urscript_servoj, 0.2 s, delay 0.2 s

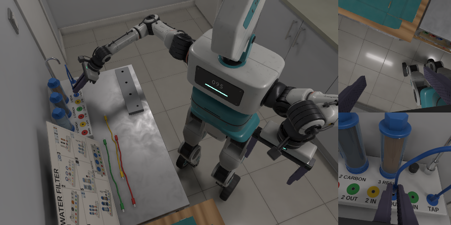R joints 120 122 -125 108 50 -46 33, 378 -668 927, 61 -36 -71, -51 -86 0, 10. L joints -7 130 39 109 137 -100 39, 326 296 1228, 0 0 -100, 0 -100 0, 128. Torso joints 395. Base. Camera 770 267 1962, -46 -36 -81, -63 78 0
servoj([2.0878, 2.1206, -2.1838, 1.8892, 0.8768, -0.7967, 0.5705]) # right
rq_move(234) # right
servoj([-0.1170, 2.2613, 0.6775, 1.8970, 2.3947, -1.7367, 0.6869]) # left
rq_move(0) # left
set_torso([0.395])
set_base([0.000, 0.000, 0.0000])

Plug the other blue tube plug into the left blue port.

servoj([2.0891, 2.1215, -2.2004, 1.8820, 0.8696, -0.7803, 0.5757]) # right
rq_move(254) # right
set_base([0.000, 0.000, 0.0002])
